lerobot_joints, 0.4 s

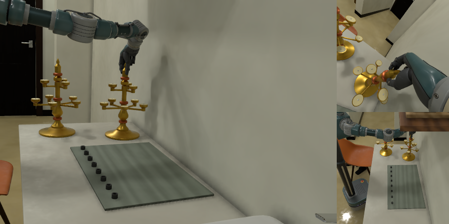R joints 77 37 -67 42 105 -73 -62, 700 -265 318, 0 1 -100, 49 87 1, 25, tips 15 24 125, 24 64 125, 7 65 125, -10 40 66, -21 39 59. Torso joints 831. Base. Camera -601 -1403 495, 81 55 -20, 57 -82 7
{"j1.pos": 77.3, "j2.pos": 37.4, "j3.pos": -67.0, "j4.pos": 42.4, "j5.pos": 104.6, "j6.pos": -73.2, "j7.pos": -62.1, "grip.pos": 26, "thumb_x.pos": 14.5, "thumb_y.pos": 24.4, "thumb_z.pos": 124.6, "index_x.pos": 24.1, "index_y.pos": 64.3, "index_z.pos": 125.3, "middle_x.pos": 6.6, "middle_y.pos": 65.2, "middle_z.pos": 125.0, "ring_x.pos": -9.6, "ring_y.pos": 40.4, "ring_z.pos": 66.2, "little_x.pos": -21.5, "little_y.pos": 39.4, "little_z.pos": 59.4, "t1.pos": 831.2, "forward.pos": 0.0, "left.pos": 0.0, "turn_left.pos": 0.0}

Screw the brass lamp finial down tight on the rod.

{"j1.pos": 77.1, "j2.pos": 47.3, "j3.pos": -75.0, "j4.pos": 65.5, "j5.pos": 89.2, "j6.pos": -54.8, "j7.pos": -15.1, "grip.pos": 8, "thumb_x.pos": 15.5, "thumb_y.pos": 38.2, "thumb_z.pos": 121.6, "index_x.pos": 23.1, "index_y.pos": 59.9, "index_z.pos": 124.0, "middle_x.pos": 5.6, "middle_y.pos": 61.8, "middle_z.pos": 123.5, "ring_x.pos": -9.6, "ring_y.pos": 40.4, "ring_z.pos": 63.2, "little_x.pos": -21.0, "little_y.pos": 39.4, "little_z.pos": 56.9, "t1.pos": 832.1, "forward.pos": 0.1, "left.pos": 0.1, "turn_left.pos": 0.0}
